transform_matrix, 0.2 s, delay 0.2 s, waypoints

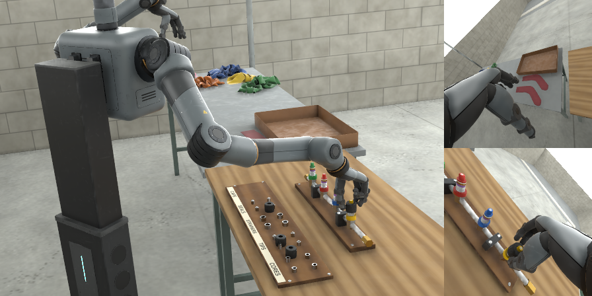R 361 -621 103, -2 -2 -100, 92 -39 -1, 40, tips 17 18 123, 26 75 124, 6 75 125, -13 41 66. L 559 230 531, 0 0 -100, -100 0 0, 96, tips 17 13 122, 29 -106 123, 6 -107 125, -18 -107 121. Base. Camera -1036 -1279 841, 73 59 -34, 61 -79 -7
right matrix: 0.386 0.922 -0.018 0.361 0.922 -0.387 -0.018 -0.621 -0.023 -0.010 -1.000 0.103; gripper: 0.040; thumb: 0.017 0.018 0.123; index: 0.026 0.075 0.124; middle: 0.006 0.075 0.125; ring: -0.013 0.041 0.066
left matrix: 0.000 -1.000 0.000 0.559 -1.000 0.000 -0.001 0.230 0.001 0.000 -1.000 0.531; gripper: 0.096; thumb: 0.017 0.013 0.122; index: 0.029 -0.106 0.123; middle: 0.006 -0.107 0.125; ring: -0.018 -0.107 0.121
base: 0.000 0.000 0.000

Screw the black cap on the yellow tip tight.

right matrix: -0.229 0.974 -0.006 0.360 0.973 0.228 -0.013 -0.624 -0.011 -0.009 -1.000 0.106; gripper: 0.039; thumb: 0.016 0.018 0.123; middle: 0.006 0.076 0.124
left matrix: 0.001 -1.000 0.000 0.560 -1.000 -0.001 0.000 0.230 0.000 0.000 -1.000 0.531
